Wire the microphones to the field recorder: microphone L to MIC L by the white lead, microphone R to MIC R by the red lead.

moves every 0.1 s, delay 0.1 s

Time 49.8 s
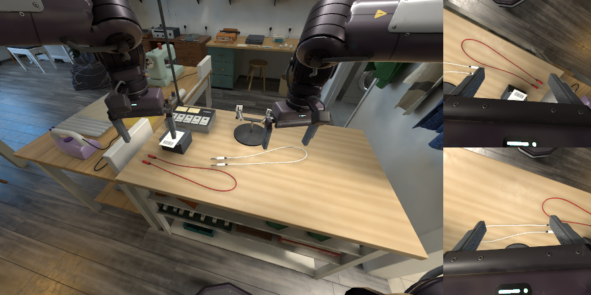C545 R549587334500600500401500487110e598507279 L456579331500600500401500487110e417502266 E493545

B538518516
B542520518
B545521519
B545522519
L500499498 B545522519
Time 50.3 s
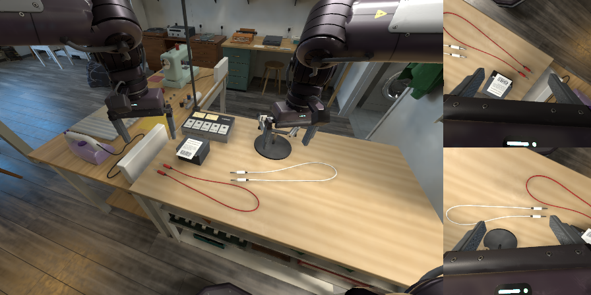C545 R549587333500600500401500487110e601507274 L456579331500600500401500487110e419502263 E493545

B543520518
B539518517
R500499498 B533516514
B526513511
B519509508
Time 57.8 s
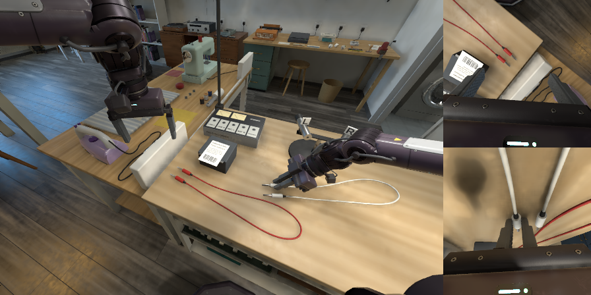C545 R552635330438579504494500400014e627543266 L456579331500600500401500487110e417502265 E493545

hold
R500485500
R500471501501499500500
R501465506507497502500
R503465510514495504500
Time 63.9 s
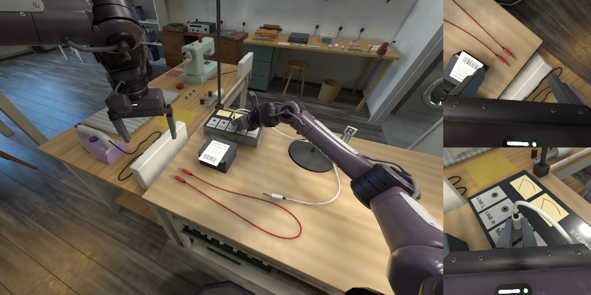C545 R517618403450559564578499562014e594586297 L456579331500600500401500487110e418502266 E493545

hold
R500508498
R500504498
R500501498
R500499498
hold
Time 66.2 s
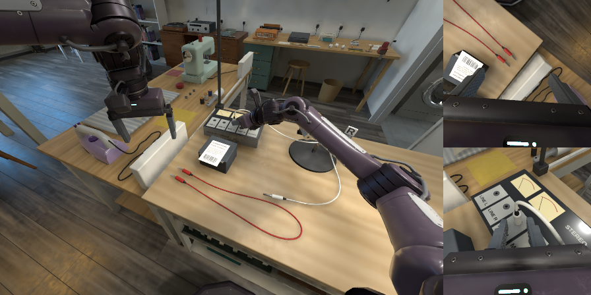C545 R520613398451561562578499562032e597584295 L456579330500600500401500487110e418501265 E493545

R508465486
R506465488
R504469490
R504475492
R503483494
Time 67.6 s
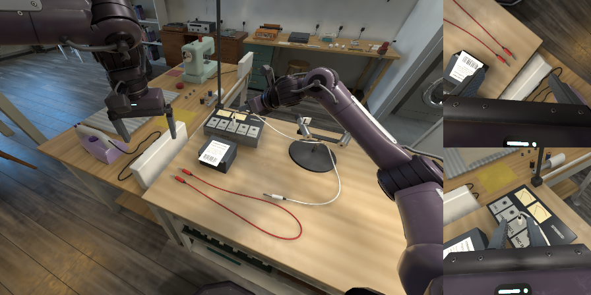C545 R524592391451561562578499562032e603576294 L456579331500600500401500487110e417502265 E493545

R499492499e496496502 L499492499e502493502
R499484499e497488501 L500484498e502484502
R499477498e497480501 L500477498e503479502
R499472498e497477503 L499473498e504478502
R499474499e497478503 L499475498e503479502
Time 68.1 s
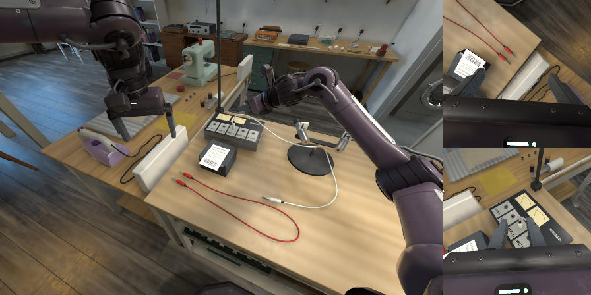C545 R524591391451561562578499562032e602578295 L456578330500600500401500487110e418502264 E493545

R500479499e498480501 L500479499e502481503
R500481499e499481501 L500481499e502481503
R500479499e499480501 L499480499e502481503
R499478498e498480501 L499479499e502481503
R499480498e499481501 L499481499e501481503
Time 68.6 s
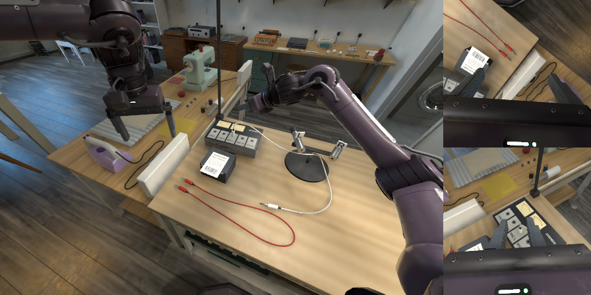C545 R524590391451561562578499562032e602578295 L456577330500600500401500487110e418502264 E493545

R499487498e499484500 L499487498e500484504
R500495499
hold
hold
hold
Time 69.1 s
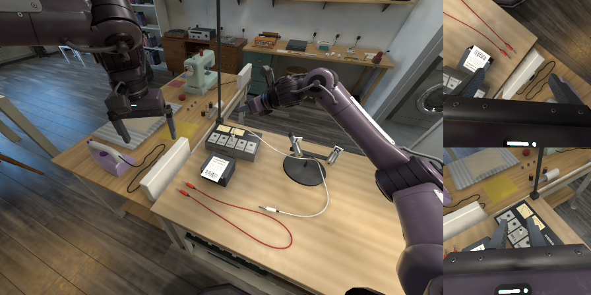C545 R524592391451561562578499562032e602577294 L456579331500600500401500487110e417501265 E493545

hold
B500500499
R499498498 B499498491
L500499499 B498494478
B497489464
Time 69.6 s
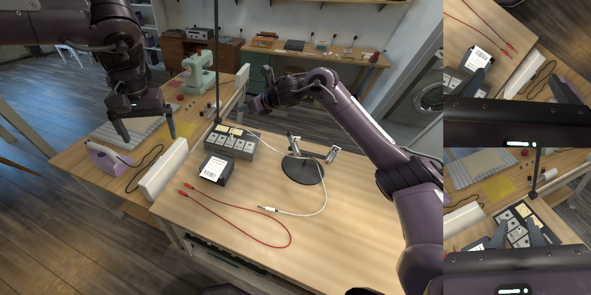C545 R525592391451561562578499562032e604577294 L456579330500600500401500487110e419501264 E493545

B496485452
B495483442
B494481434
B493480429
B493480429
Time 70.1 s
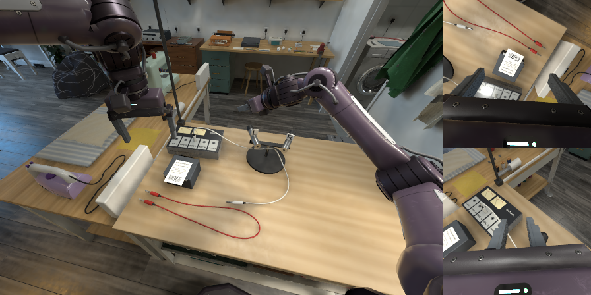C546 R524592391451561562578499562032e602577294 L456579330500600500401500487110e417501264 E493545

B493480431
B494482436
B495484443
B496487454
B497490467
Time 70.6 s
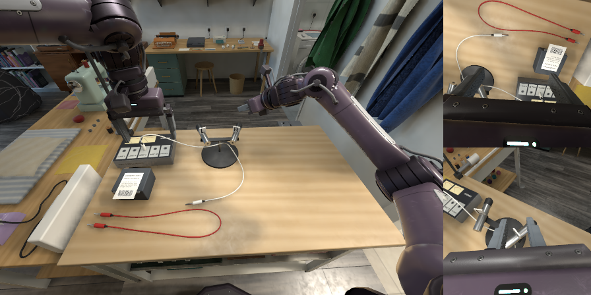C545 R524592391451561562578500562032e601577294 L456579330500600500401500487110e416501264 E493545

B498495481
hold
hold
hold
hold
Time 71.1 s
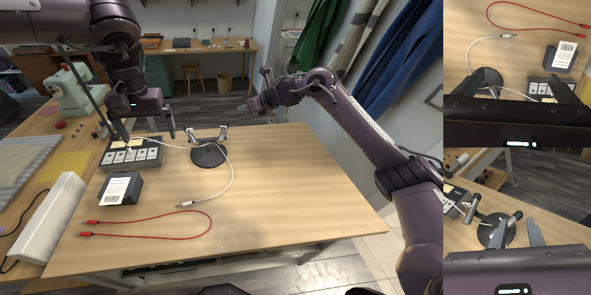C545 R524592391451561562578499562032e602577295 L456579331500600500401500487110e418501264 E493545

hold
hold
hold
hold
hold
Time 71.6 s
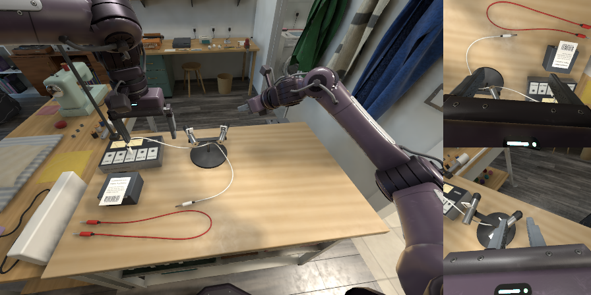C545 R524592391451561562578499562032e602577294 L456579331500600500401500487110e417501264 E493545

hold
R497500497499501501500
R494502495497502503500
R491504493494503505500e496500503
R489505491492504507500e496499503
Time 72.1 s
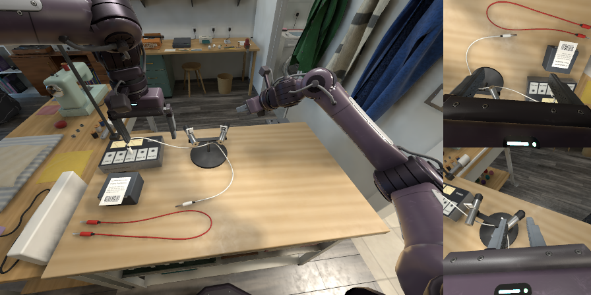C545 R523593390450562561580504560032e602578295 L456579331500600500401500487110e417501264 E493545

R486506489491505508500e496500503
R483509487489506510500e495500504
R481510485487507511500e494501504
R480510483485508511500e492501505
R478512481482509512500e492501505
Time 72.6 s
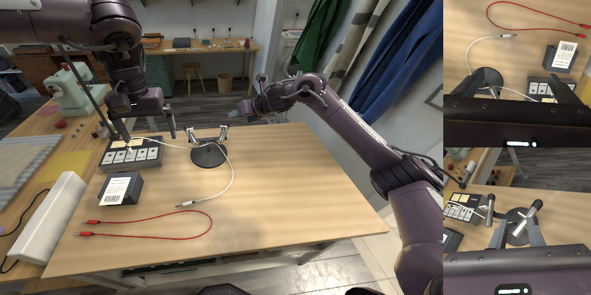C545 R514598384446564554583531547032e601578296 L456579331500600500401500487110e418501264 E493545

R476513479481510513500e492501505
R476514477479511512500e492500505
R476515474478512512500e492500505
R477515473477513511500e492500505
R478516471475513510500e491500506
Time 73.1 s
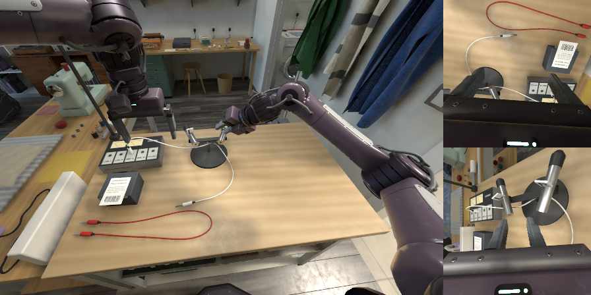C545 R501606372440569539578562511032e597578298 L456579331500600500401500487110e418501264 E493545

R478515471474514509500e490500506
R479515470474515508500e490501505
R480515469473516507500e491500505
R482516468473516506500e491500505
R484515468474516504500e491500505
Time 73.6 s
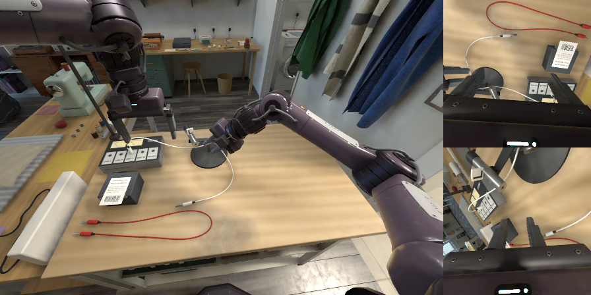C545 R490615356437575520563565457032e593578300 L456579331500600500401500487110e418501265 E493545

R486514469475516502500e491499505
R488513470476515501500e492500504
R489511472477514500500e492502503
R491511474479514499500e491501504
R493511475481513498500e494499503
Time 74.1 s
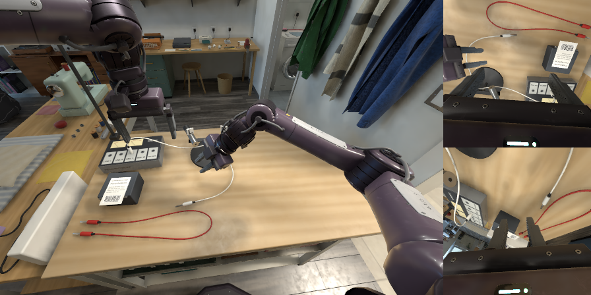C545 R483623340438579503542537417032e590579302 L456579331500600500401500487110e418501265 E493545

R494508477483512498500e494499503
R495507480485511498500e494500503
R496506482486509498500e494499503
R498505485489507498500e495500502
R498504489492506498500e495500502
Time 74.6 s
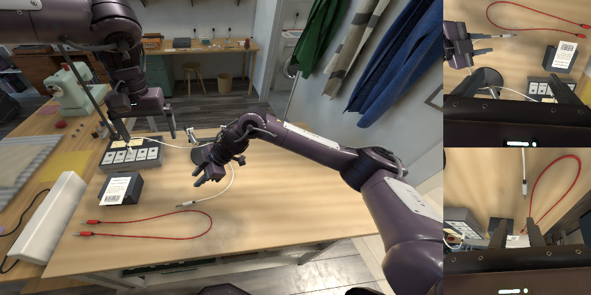C545 R480627329441580492524508403032e587578303 L456579331500600500401500487110e418501265 E493545

R499503491494504498500e496500502
R499501494497502499500e497500501
R500500497499501500500
hold
hold
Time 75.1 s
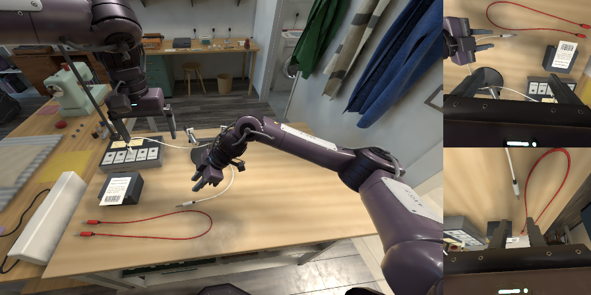C545 R480629326442581489519500402032e587579303 L456579331500600500401500487110e418501265 E493545

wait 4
R501499499
hold
hold
hold
R497507499
R495516498500499500500
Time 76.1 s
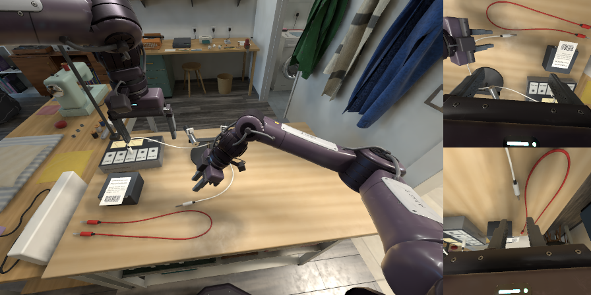C545 R480629326442581489519500402032e587579303 L456579331500600500401500487110e418501265 E493545

R492524497500498500500
R490528497500497500500
R489531497500496500500
R490530497500495500500
R490530496500496500500
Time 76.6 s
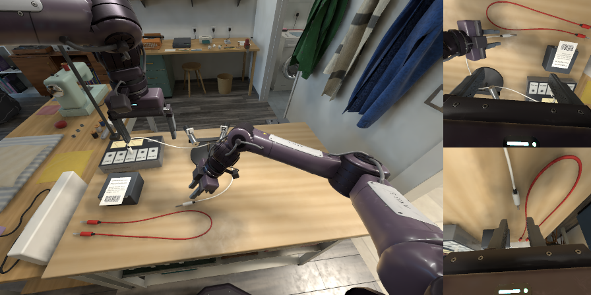C545 R475644325443581485524500403032e580585303 L456579331500600500401500487110e418501265 E493545

R490530496
R491525496
R493519496
R495512497
R498507498
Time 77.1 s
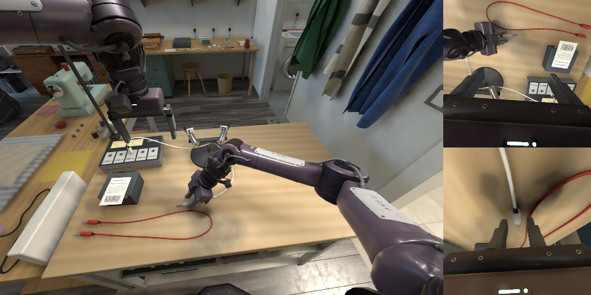C545 R470657324443581484527499404032e575590302 L456579331500600500401500487110e418501265 E493545

R500503499
hold
R500501499500499500468
hold
hold
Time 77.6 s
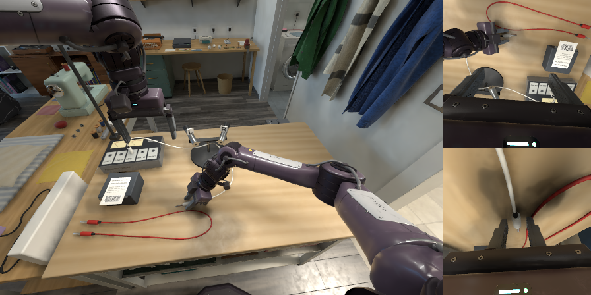C545 R469659324443581483527499404032e574591302 L456579331500600500401500487110e418501265 E493545

hold
hold
hold
hold
hold
R501484500 L499501511501500497460
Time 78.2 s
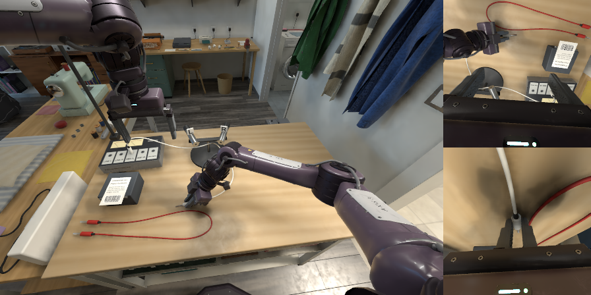C545 R469660324443581483528499404014e574591302 L456579331500600500401500487110e418501265 E493545

R501467501500501500500 L498503526503500494460
R503452505499505500500e508481507 L496508541505502489460
R505444509498509501500e511479507 L496512551506504483500
R506447514497514502500 L495514552506503479460e486536524
R508457516495519502500 L495515549507502478466
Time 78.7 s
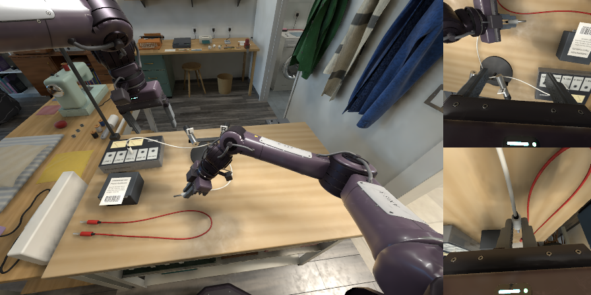C545 R471637327441580488517498402014e580582304 L455583351521598506403521492083e414512274 E493545

R508467517494522502500 L496517545508500477500
R508475517494523503500 L498517540507497476500
R508481517494524503500 L498518535506494477500
R508485516494525503500 L498519531506492477500
R508487516494525503500 L499520527507490478500
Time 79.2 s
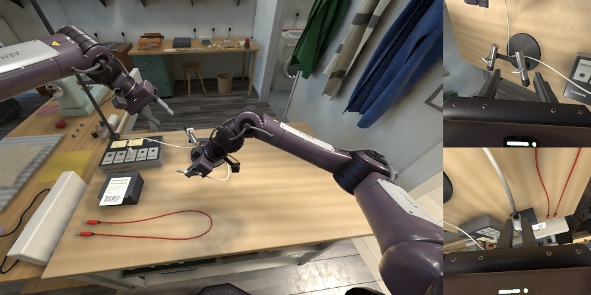C545 R475623336436577504479488403014e585581303 L453592372556581517418557493057e407530280 E493545

R508489516494525503500 L498521523507487480500
R509491517494525503500 L499523520507484482500
R510492517494525503500 L499525516507483483500
R511493519494525503500 L499526513508482485500e483542486
R512494520494524503500 L500528510508481488500
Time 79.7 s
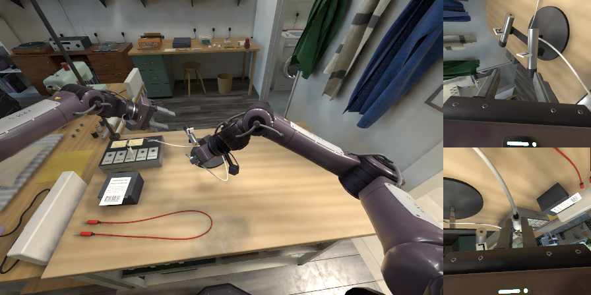C545 R479618346439575526438475426014e588583301 L452605385573554541447583485057e396555277 E493545

R512496519495521502500 L502529508508481490500
R511497517496516502500 L502530507507483492500
R508498514498510501500 L503526508506487494500
R506499509499506501500 L505519509504492496500
R504499504 L505510508502497498500
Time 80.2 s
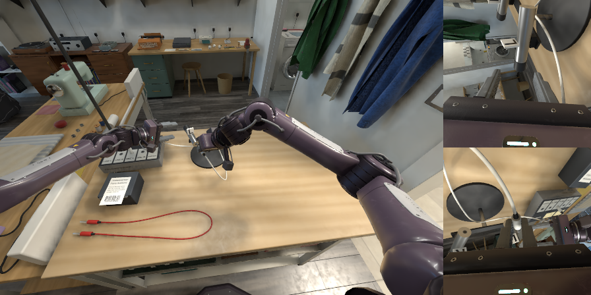C545 R485616357448576539417467455014e587583301 L453622391563534570468593483057e393575270 E493545

R503499500500501500500 L504503505501499499500
Re499496502
L501499499
hold
hold
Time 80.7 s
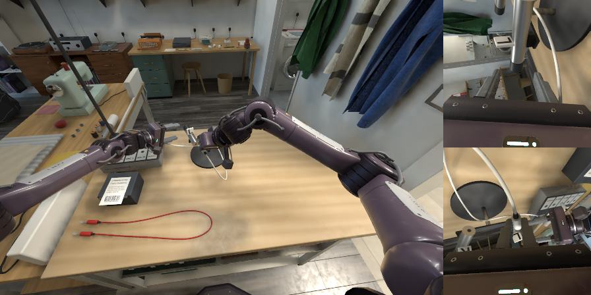C545 R485615357448576540417466457014e588582302 L454624393562532571470594484057e395577271 E493545

hold
hold
L501498498
hold
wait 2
R498503504 L504500503
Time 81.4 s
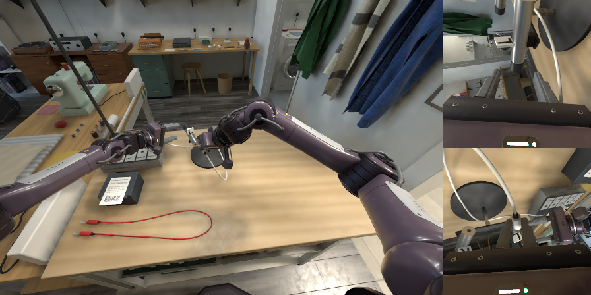C545 R485616357448576540417466456014e588582302 L454624393562532571470594484057e395576271 E493545

R495508509 L508502507
R495517511499500499500 L511505511501501500500
R496523511 L513507514
R496521509 L515507515500501500500
R498516506500501500500 L515506514
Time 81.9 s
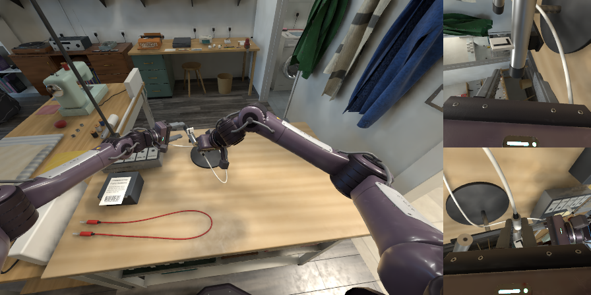C546 R483624363449577539416466457014e584584302 L459627399563532571470594485057e401578276 E493545

R499510503 L513503511
R499505501 L510502508
R500501500 L506501505
L504501503
hold
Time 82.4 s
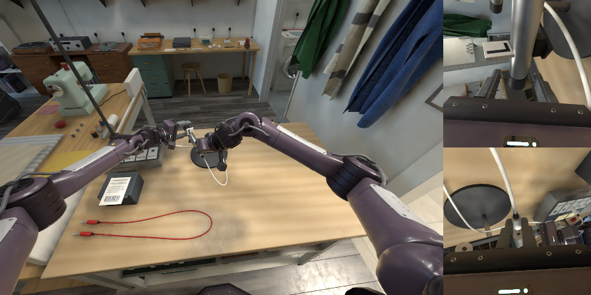C546 R482628364449577539416466457014e582586302 L464629405563532570469594485057e410580282 E493545

hold
hold
L501499498500500500465
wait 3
L500498498
hold
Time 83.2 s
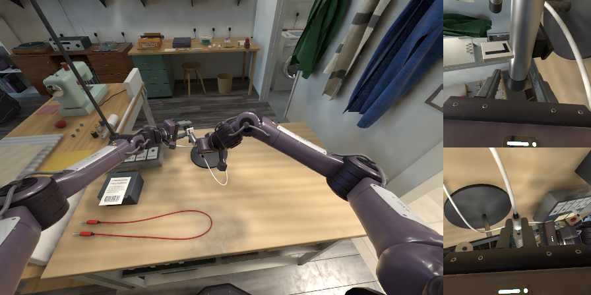C546 R482628364449577539416466457014e582586302 L464629405563532570470594485049e411581283 E493545

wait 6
L500497498
hold
hold
R499500501
R498500503
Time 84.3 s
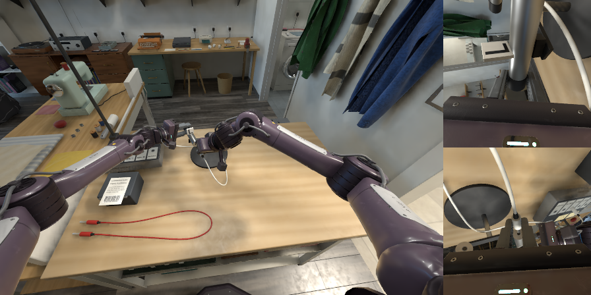C546 R482628364449577539416466458014e582586301 L464629405563532570469594485031e410580282 E493545

R498499503500499500500
R498499504
R496499507
R495499508
R495499510
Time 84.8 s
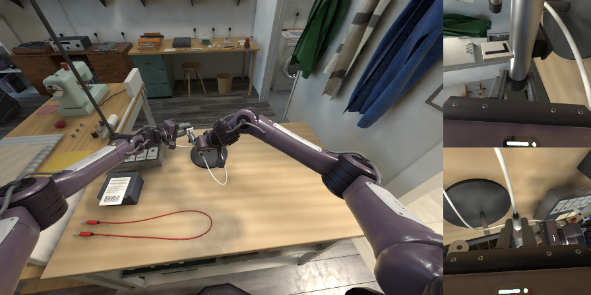C546 R480629368449577539416466457014e580585303 L464629405563532570469594484031e410580282 E493545

R494499510
R493498513
R493498514
R493498516
R493498516
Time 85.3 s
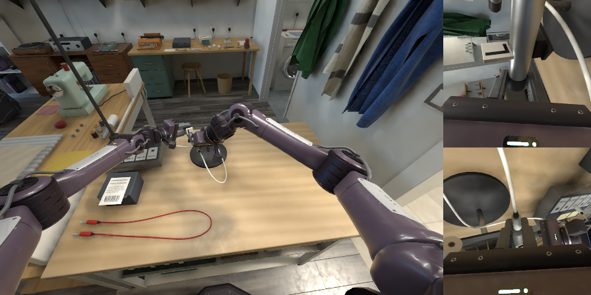C545 R477629373449578536417466456014e574583305 L463629406563533571469594484031e411580283 E493545

hold
hold
hold
R499499503
R500499501
R501499499
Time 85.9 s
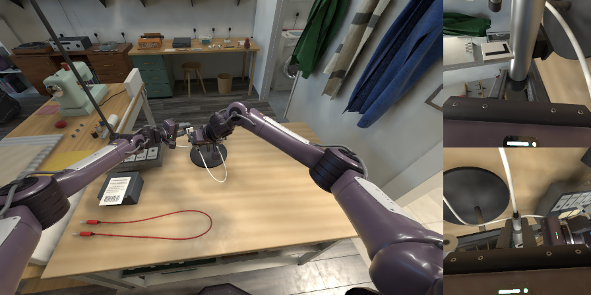C546 R476629374449578537416466457014e572583305 L464629406563533571469594484031e411580283 E493545

R501499498
R501499498501501501500
hold
hold
R501499498501500500518 L501497496501500499525
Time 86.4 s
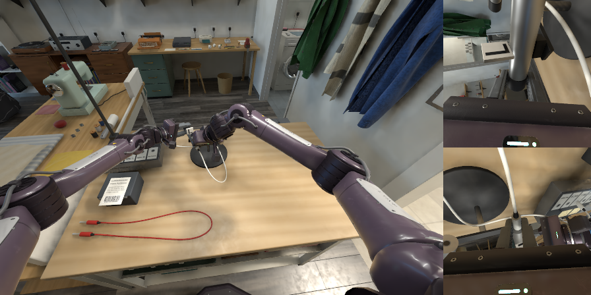C546 R476629374449577538416466457014e574584304 L464629405563533571469594484031e410580282 E493545

hold
hold
hold
hold
hold
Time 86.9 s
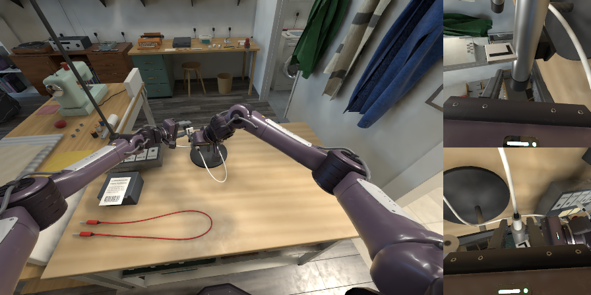C546 R476629374449577539416466457032e574584305 L464628405563531571470594485054e410580282 E493545

hold
hold
R503495497 L498498495
R507487493e505494501 L493493488
R510477490e508490502 L486485481e479498486
